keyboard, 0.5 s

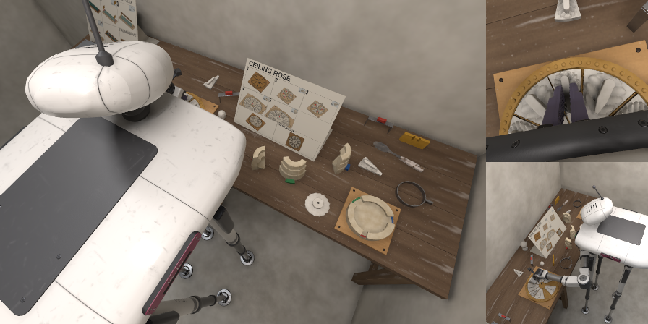R -360 899 827, 23 88 41, 87 0 -50, 11. Base. Camera 965, -7 89 45, 100 7 0

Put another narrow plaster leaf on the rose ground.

> d1 f5 w2 x11
